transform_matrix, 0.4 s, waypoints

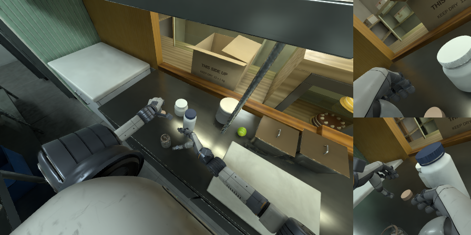R 311 199 95, -36 87 -35, 92 39 1, 93, tips 15 -7 125, 21 100 125, 4 100 126, -13 101 121, -27 98 105. L 406 400 90, 27 17 -95, -84 -43 -32, 64, tips 15 -7 124, 21 -87 125, 4 -87 125, -13 -87 121, -27 -89 109. Head 37 54. Camera 98 44 651, 46 35 -81, 61 -80 0
right matrix: -0.143 0.922 -0.360 0.311 0.319 0.388 0.865 0.199 0.937 0.009 -0.349 0.095; gripper: 0.093; thumb: 0.015 -0.007 0.125; index: 0.021 0.100 0.125; middle: 0.004 0.100 0.126; ring: -0.013 0.101 0.121; little: -0.027 0.098 0.105
left matrix: 0.462 -0.845 0.270 0.406 -0.886 -0.430 0.173 0.400 -0.030 -0.319 -0.947 0.090; gripper: 0.064; thumb: 0.015 -0.007 0.124; index: 0.021 -0.087 0.125; middle: 0.004 -0.087 0.125; ring: -0.013 -0.087 0.121; little: -0.027 -0.089 0.109
head: 0.650 0.950

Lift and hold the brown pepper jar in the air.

right matrix: -0.143 0.922 -0.359 0.301 0.319 0.387 0.865 0.217 0.937 0.009 -0.349 0.076; gripper: 0.084; thumb: 0.015 -0.003 0.125; index: 0.021 0.094 0.125; middle: 0.004 0.096 0.126; ring: -0.013 0.095 0.121; little: -0.028 0.095 0.107
left matrix: 0.466 -0.870 0.158 0.420 -0.884 -0.453 0.112 0.407 -0.026 -0.192 -0.981 0.068; gripper: 0.065; index: 0.021 -0.086 0.125; middle: 0.004 -0.088 0.125
head: 0.651 0.947
